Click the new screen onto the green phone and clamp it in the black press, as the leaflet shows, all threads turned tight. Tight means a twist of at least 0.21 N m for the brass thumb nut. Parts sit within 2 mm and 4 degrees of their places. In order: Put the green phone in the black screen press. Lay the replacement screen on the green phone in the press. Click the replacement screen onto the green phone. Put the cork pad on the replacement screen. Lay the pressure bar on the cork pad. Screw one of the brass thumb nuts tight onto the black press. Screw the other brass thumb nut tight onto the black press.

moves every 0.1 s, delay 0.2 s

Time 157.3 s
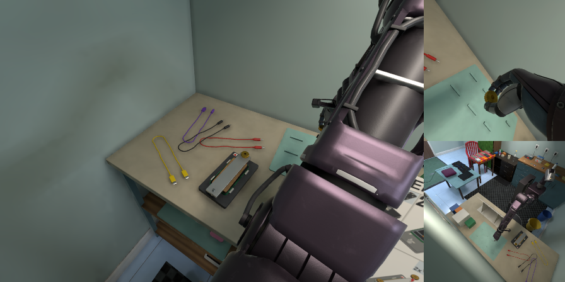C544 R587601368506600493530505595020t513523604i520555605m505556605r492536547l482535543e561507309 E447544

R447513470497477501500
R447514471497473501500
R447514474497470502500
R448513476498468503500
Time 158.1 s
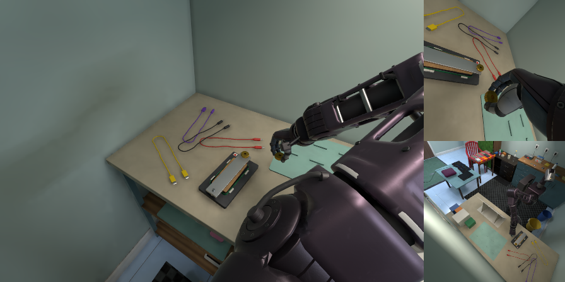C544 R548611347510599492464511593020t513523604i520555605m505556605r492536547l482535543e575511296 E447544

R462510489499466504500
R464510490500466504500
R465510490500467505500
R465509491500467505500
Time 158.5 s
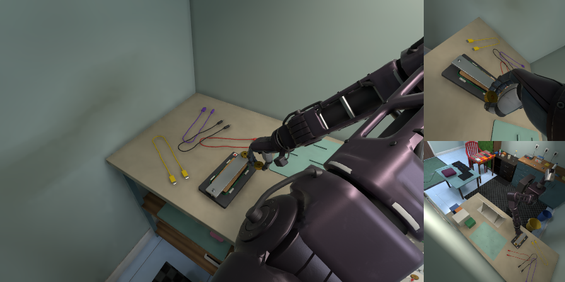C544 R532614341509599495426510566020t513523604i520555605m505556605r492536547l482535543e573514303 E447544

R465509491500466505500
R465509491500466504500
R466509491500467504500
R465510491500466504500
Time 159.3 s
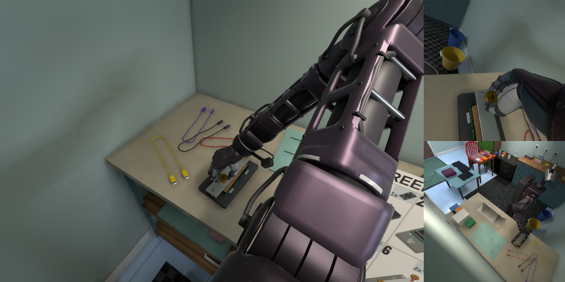C544 R506622334499600499402499481020t513523604i520555605m505556605r492536547l482535543e558523324 E447544

R497515499501498501500
hold
hold
hold
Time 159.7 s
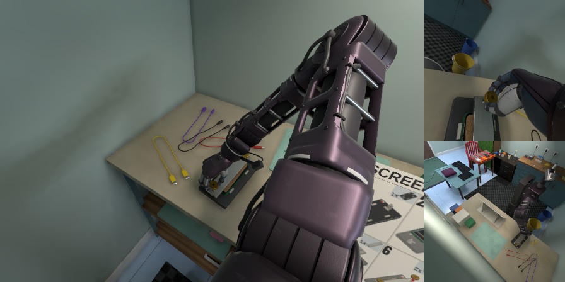C544 R500628333497600498407497464020t513523604i520555605m505556605r492536547l482535543e554530329 E447544

hold
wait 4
R499505499
R500508499
R500509499
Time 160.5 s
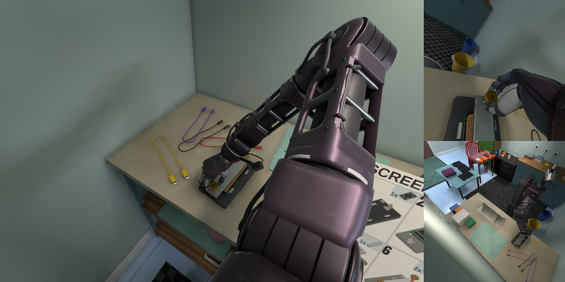C544 R500629333497600499407497464020t513523604i520555605m505556605r492536547l482535543e554531329 E447544

R500506499
R499505499
R499504499
hold
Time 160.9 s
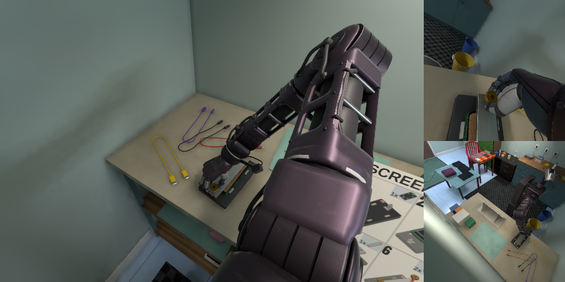C544 R500631333497600499407497464020t513523604i520555605m505556605r492536547l482535543e555533330 E447544

R499502499
hold
hold
R500502499499512500500
R500502499499524500500
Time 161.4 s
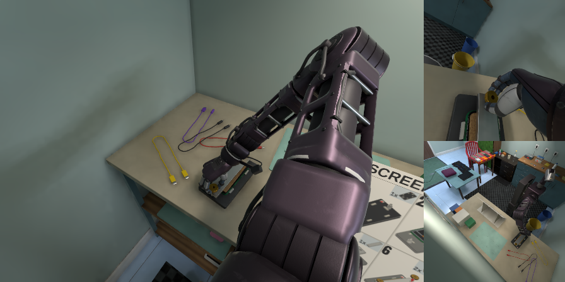C544 R500632333497600499407497464020t513522604i520555605m505556605r492536547l482535543e555534330 E447544

R499501498500532500500
R499501498500533500500
R499502498500533500500
R499502499500533500500
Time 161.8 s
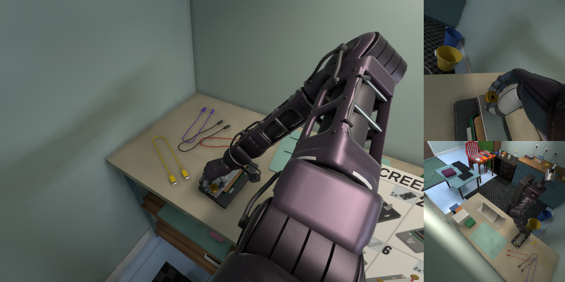C544 R500632333496600500400496493020t512523604i520555605m505556605r492536547l482535543e560535328 E447544

R499502498500532499500e520519488
R499501499500530500500
R499501499500521500500
hold
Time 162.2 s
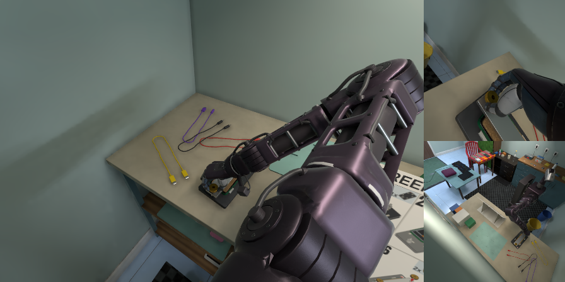C544 R500632333497600501407497536020t512523604i520555605m505556605r492536547l482535543e570543322 E447544

hold
hold
R499501500500500499500t502508498i499496499m500496499
R498500500499500498500t501500500i500500501m500499500
Rt500498500i500502500m500502500
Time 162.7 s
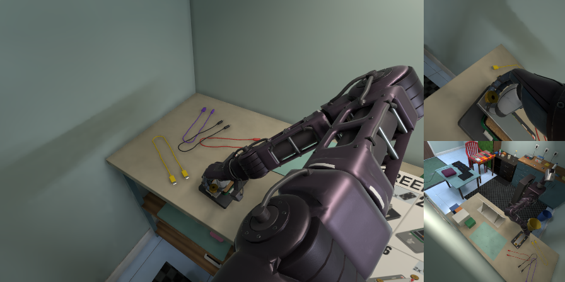C544 R500632333497600501412496548020t512523604i520555605m505556605r492536547l482535543e572545321 E447544

R500500499t500496500i500504500m500504500
R507501496500499500500t500494500i500508500m500507500r500500501l500500501
R514501494t501494500m500506500r500497503l500500503
R516501501500498500500t501497500r500499504l500499503
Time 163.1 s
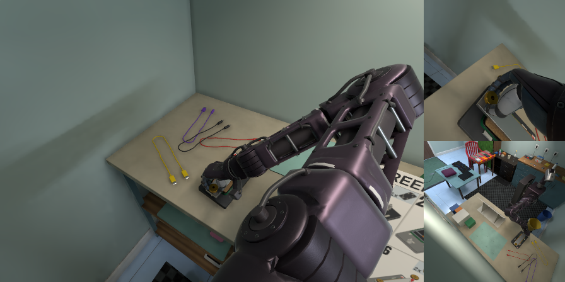C544 R500632333499600500412498548025t512520604i520557605m505558605r492536547l482535543e571544321 E447544

R514501511500498500500i499500499r500497504l501498505
R506501518500498499500i498495499m501496499r500500505l500499503
R495501518500498499500i497491499m501498500
R480501512500498500500i498491499l500500501
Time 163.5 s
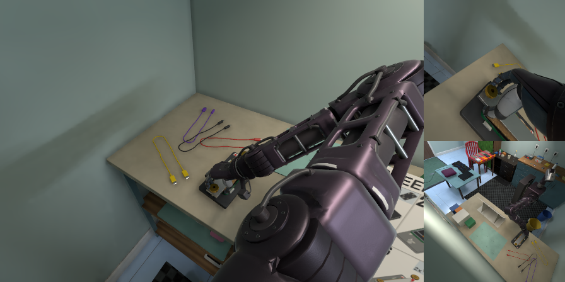C544 R505632334498600500411498546041t512515604i522572606m505566605r492534551l482534546e574541319 E447544

R470501504501498500500i500498500r500500502l500500501
R475501493501498500500
R486501485500498500500i501502501
R490500481500498501500l501499501
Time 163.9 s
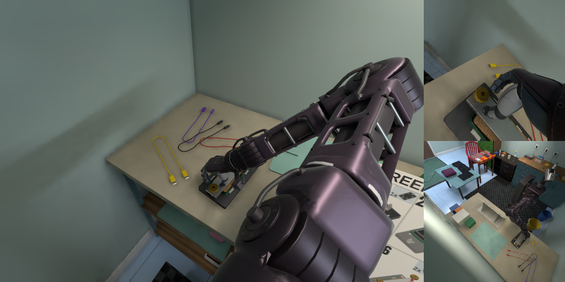C544 R499632339499600500410499543035t513515604i519562605m506564605r492534554l482534548e569543323 E447544

R489500479500498501500t508505501
R497500476500497500500t512508501
R510500475t512514501
R521501483500498500500t504507500
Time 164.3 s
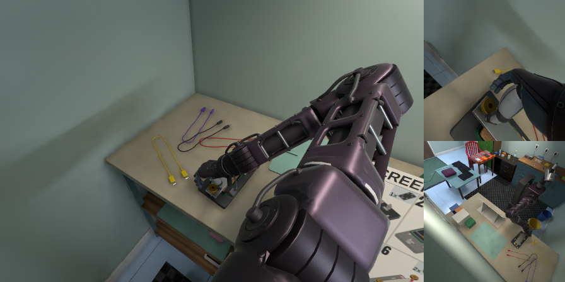C544 R495632333499600501409498541046t505505604i520564605m506564605r492534556l482533550e567546324 E447544

R523501494500498501500t499501500
R517501508500498500500t497498500
R511501517500498500500
R510502524500498499500
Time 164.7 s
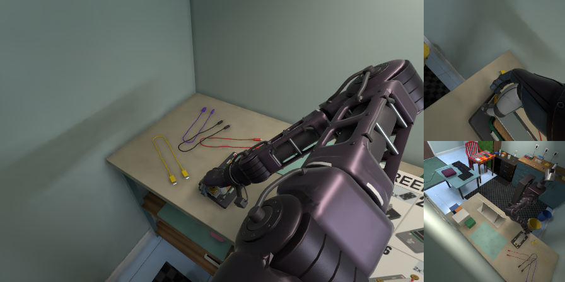C544 R501632327498600501407498538034t515517605i520564606m506564605r492534556l482533550e571542321 E447544

R511502525m497492499
R504502523500499499500m498490499
R493502518500498500500i497491499m499494499
R478501509500498500500i498491499m500499500
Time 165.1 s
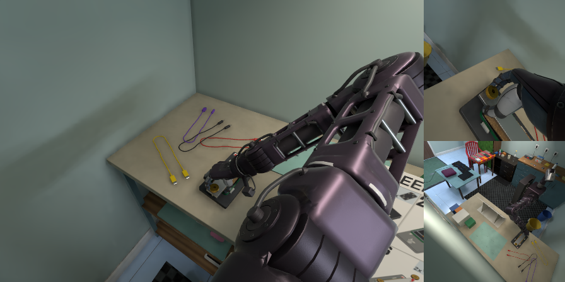C544 R505632334498600500406498535041t513516605i522571606m506567606r492534556l482533550e571539320 E447544

R470501501500498500500i499498500m500502500
R476501491500498500500
R488501484500498500500
R492500480500498500500i501501500
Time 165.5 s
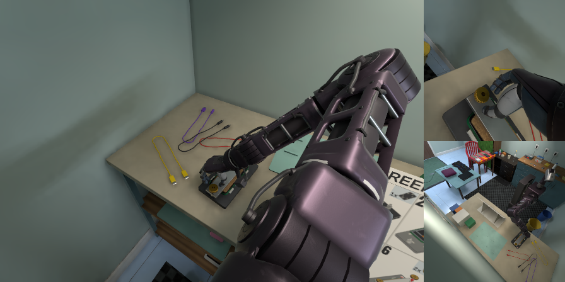C544 R498632338498600500405499532034t513515605i519562605m505562605r492534556l482533550e566540325 E447544

R491500478500498500500t507505500
R500500475500498501500t511508500
R513500476500498501500t511514500
R523501486500498500500t505509499
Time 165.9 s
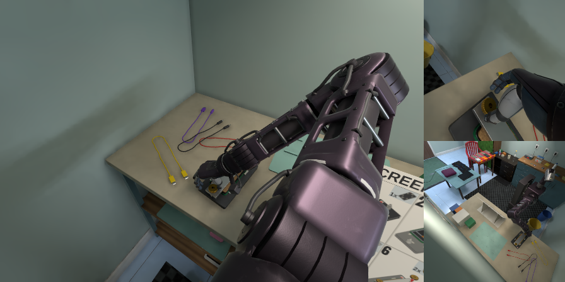C544 R495633333499600500404499529046t505505604i520563605m505564605r492534556l482533550e564542326 E447544

R523501497500498500500t500501500
R516501510500498500500t497498500
R509501518500498500500
R508502525500498499500m499495499
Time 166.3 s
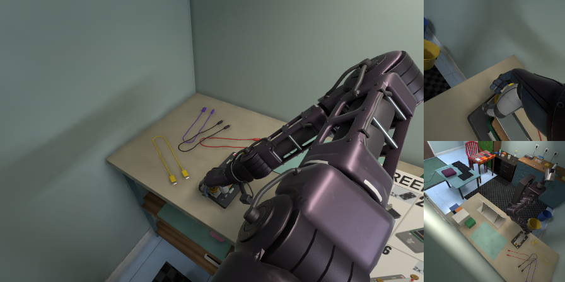C544 R502632327498600501404498527033t516518604i520564605m505564605r492534556l482533550e569540322 E447544

R508502526500498499500
R501502523m499489498
R491501517501499500500i497490499
R477501507500498500500i498491499m500499500
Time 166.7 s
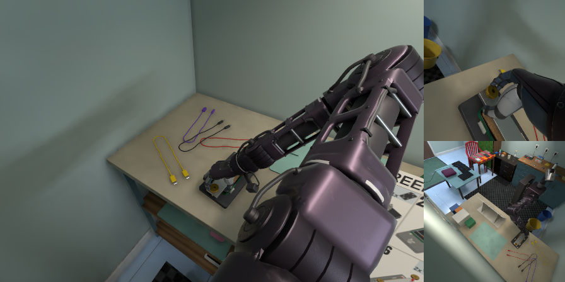C544 R505632335498600500403498523041t513516604i522572606m505566606r492534556l482533550e569537322 E447544

R469500498500498500500i499498500m500502501
R477501487500498500500m500503501
R489501482500498500500i500502500
R494500479500497501500
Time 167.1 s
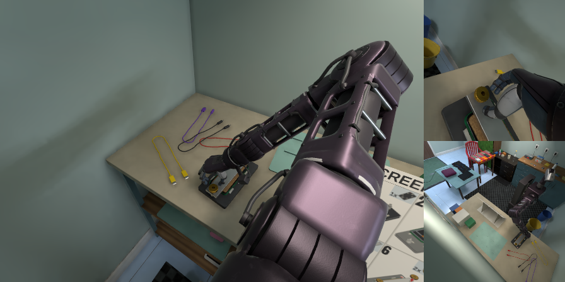C544 R498633338498600500402499521034t513515604i520562605m505562605r492534556l482533550e562538327 E447544

R494500478t508505501
R503500476500498500500t512508501
R516500478500498500500t513514501
R524501488500498500500t506509500
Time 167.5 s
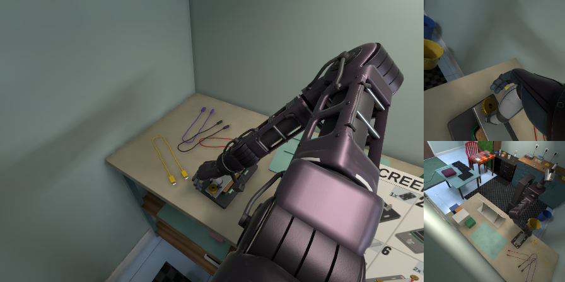C544 R495633332498600500402498517046t504505604i520563605m505564605r492534556l482533550e561539327 E447544

R524501500500498500500t499501500
R515501512500498500500
R506501519500498500500
R505502526500498499500t498498500m499496499
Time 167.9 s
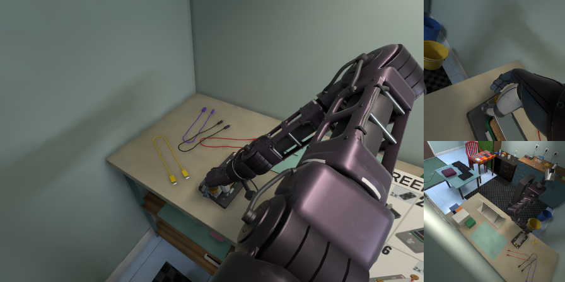C544 R502632327498600500401498515034t516518605i520564605m505564605r492534556l482533550e567538323 E447544

R505502526500498499500m498491499
R499502523i499496500m499490498
R491502517501499500500i498490500
R489501509i499491500m500500499
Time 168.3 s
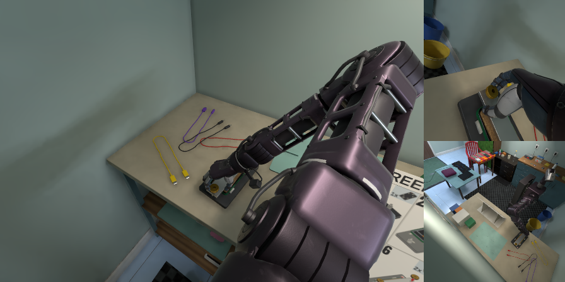C544 R505632335498600500401498511041t513515605i521572605m505566606r492534556l482533550e567537324 E447544

Ri500498500m500502501
R498500500500500500500
Ri500502500
hold
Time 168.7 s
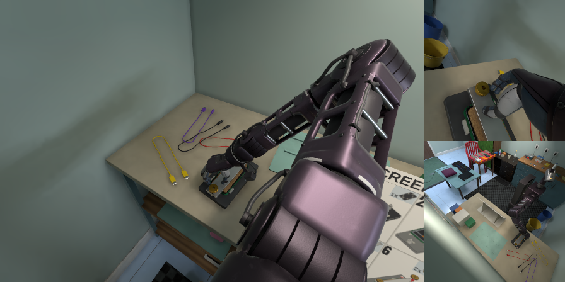C544 R502633340498600500401498510035t513515605i520562605m505562605r492534556l482533550e563537326 E447544

R499501499
hold
hold
R499501499
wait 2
R486501494
R475501490500499500500
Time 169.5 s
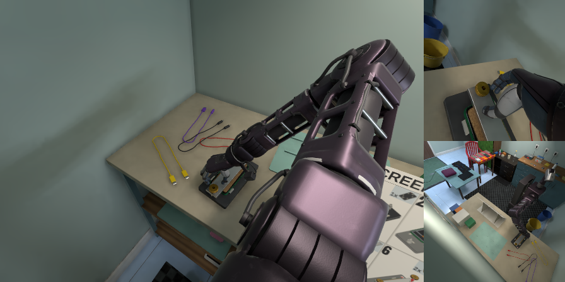C544 R502633340498600500401498510036t513515605i520564605m505563606r492534556l482533550e563537326 E447544

R478501484
R491500482500499500500
R496500479500499500500t504504500
R497500477500498500500t509507500
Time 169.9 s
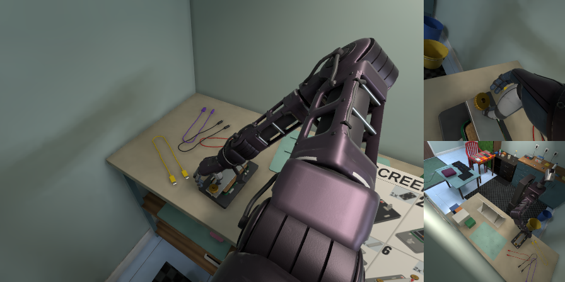C544 R496633337499600500400499509040t509511605i520564605m505563606r492534556l482533550e559537329 E447544

R506500477t512510500
R518500480t512516500
R525501491500499500500t504508499
R522501502t499500500
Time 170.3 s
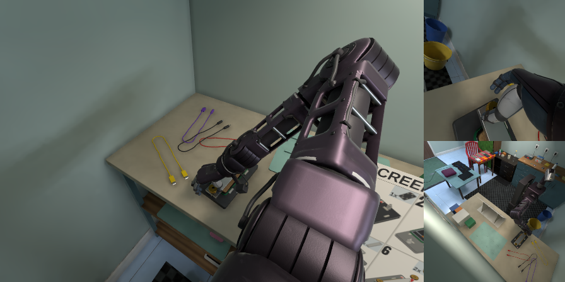C544 R496633329499600500400499507040t512511605i520564605m505563606r492534556l482533550e560537328 E447544

R513501513499499500500t497497500
R505501520499499500500
R503501526500499499500t498498500m499497499
R503502527501499499500m498492498
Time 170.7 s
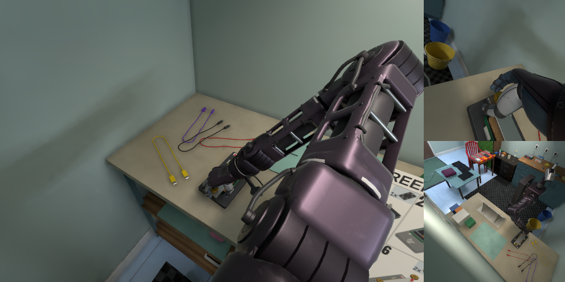C544 R504633328498600500400498505036t515517604i520564605m506567606r492534556l482533550e567537323 E447544

R497502523m499491498
R487501515501499500500i498491500
R476501503i499491499m501500500
R470501492500499500500i500498500m500501500
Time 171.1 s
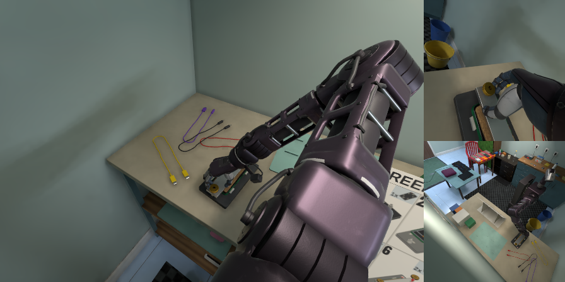C544 R504633337498600500400498504039t513515604i520569605m505563605r492534556l482533550e565537325 E447544

R479501484500499500500
R493500481
R498500478500499501500i500501500
R498500476500499500500t508506501
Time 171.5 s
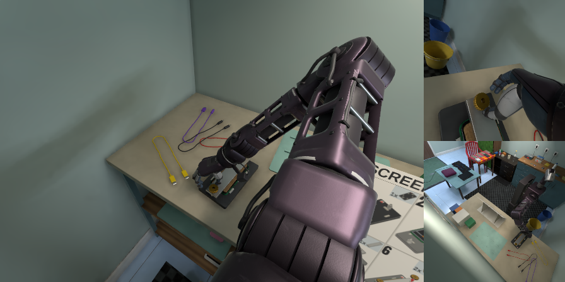C544 R495633336499600500400499502039t510511604i520562605m505563605r492534556l482533550e558537329 E447544

R507500477499499500500t512509501
R519500482500499500500t512515501
R525501493500499500500t505508500
R523502503500498500500t499501500
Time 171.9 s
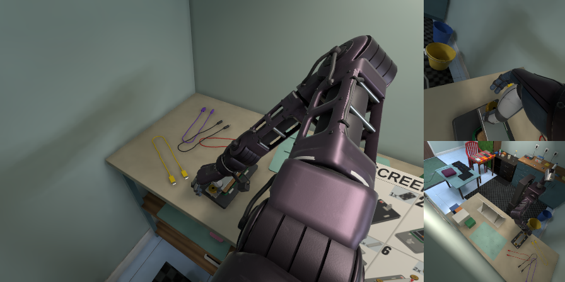C544 R496633329499600500400499501041t511510605i520563605m505563605r492534556l482533550e559536328 E447544

R512501514t497498500
R504501520e503503498
R501501526500499500500m499497500e502505500
R501502527m498493499e501506501
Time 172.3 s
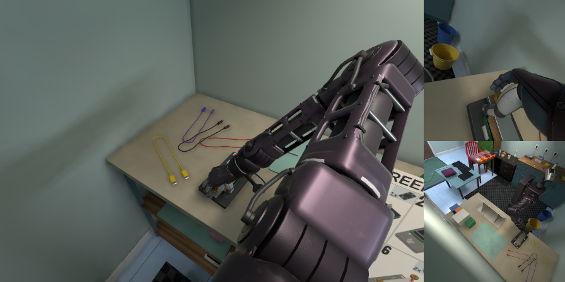C544 R504633329498600500400498498036t514517605i520563605m506567605r492534556l482533550e566537324 E447544

R495502523m499491499e494505506
R486502514501500499500i498491500e488503510
R476501501500499499500i499492500m500499500
R471500490i500498500m500501500
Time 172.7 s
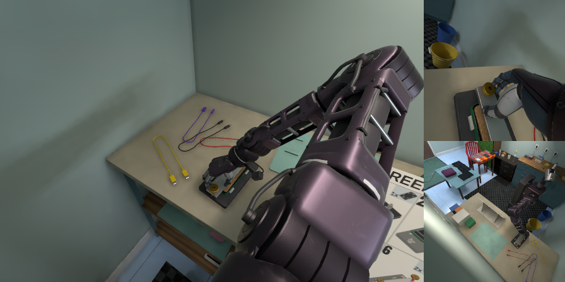C544 R503633338498600500400498497038t513515605i521569605m505564605r492534556l482533550e566539324 E447544

R480500483500499500500i500501500
R494501480
R499500478500499501500
R500500476500498501500t508506500
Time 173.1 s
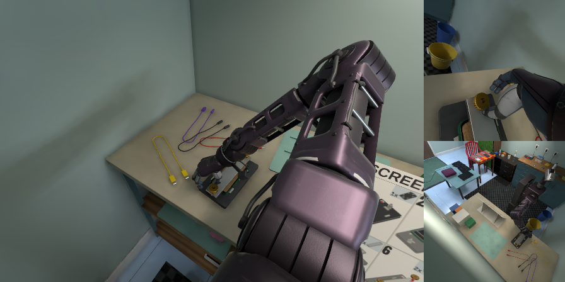C544 R495633336499600500400499496039t510511605i520562605m505563605r492534556l482533550e559538329 E447544

R509500478t513510501
R520500484500499500500t513515500
R525501495t505508500
R522502505500499500500t499501500
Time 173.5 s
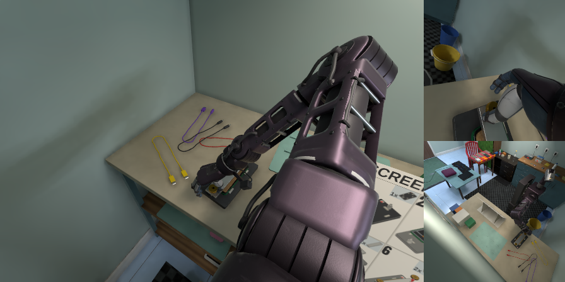C544 R496632328498600500400498493041t511510605i520564605m505563605r492534556l482533550e559536328 E447544

R512502515t497498500
R502501520499498500500t497497500
R499501526500499499500t498498500
R499502527500499499500m498492499
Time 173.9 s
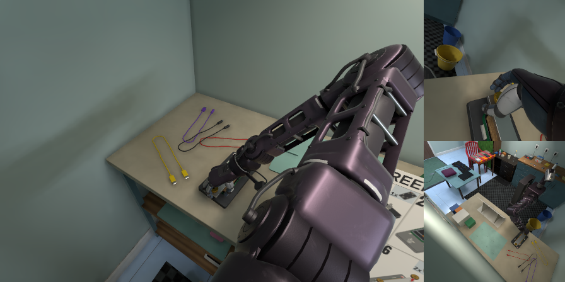C544 R504633329498600500400498492036t515517604i520564605m506567606r492534556l482533550e568538323 E447544

R494502522m499491499
R486501513i498491499
R476501499501499500500i499492499m501500500
R472500488i500498500m500502500e486502511
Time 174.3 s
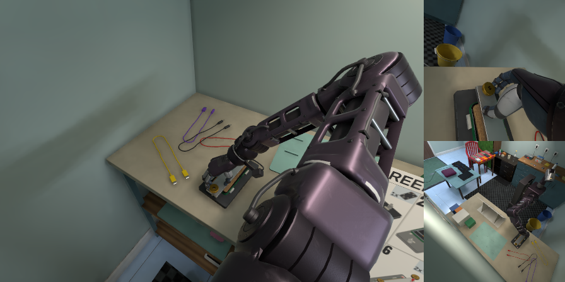C544 R503633338498600499401498490039t513515604i520569606m505563605r492534556l482533550e567541324 E447544

R481501481500499500500i500501500m500502500
R495500480500499500500
R500501478
R501501477500499500500t508506500
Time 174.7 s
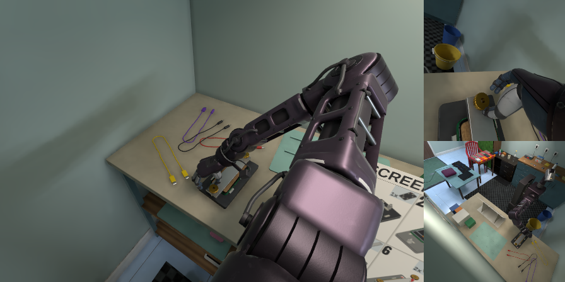C544 R495633336499600500401499489039t509511604i520562605m505563605r492534556l482533550e562542328 E447544

R510500478499499500500t513510500
R522500485500499500500t513516500
R526501496500498500500t505509500
R522502507t499501500
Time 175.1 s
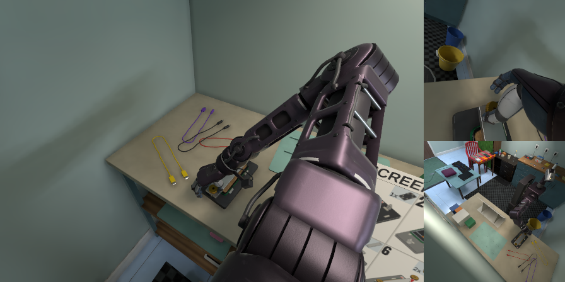C544 R497633328499600500401499487041t511510604i520564605m505564605r492534556l482533550e561539328 E447544

R510501516t497497500
R500501520500499500500t497497500
R497501525500499500500
R497501527500499500500m498492499
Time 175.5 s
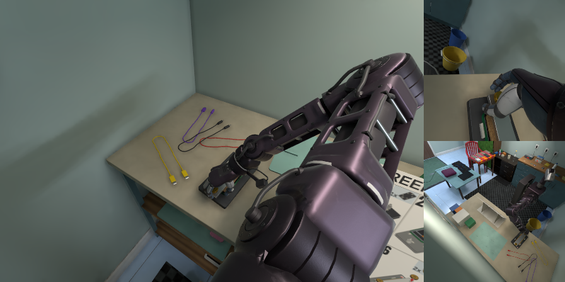C544 R505633329498600499401498485036t515517604i520564605m506567606r492534556l482533550e569541322 E447544

R492501522m499491498
R486501514i498491500m500495499
R488501505i499492500m500499500
Ri500498500m500502501
